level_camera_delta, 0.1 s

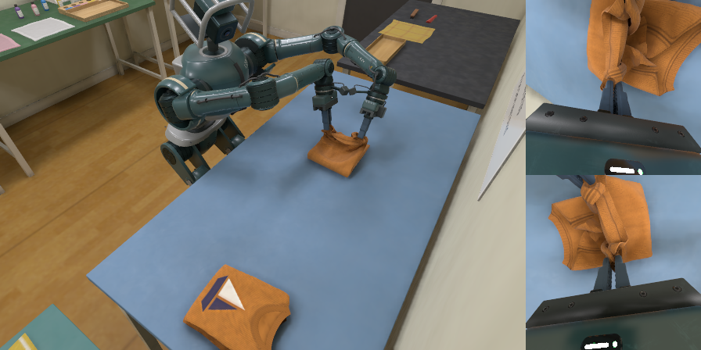R 239 747 1017, 15 92 -35, -56 -21 -80, 8. L 352 741 956, -27 88 -39, 51 47 72, 4. Base. Camera 1643, 0 70 71, 100 0 0

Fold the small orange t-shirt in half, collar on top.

R506513507501500499499 L506514508499500500497 B500500500
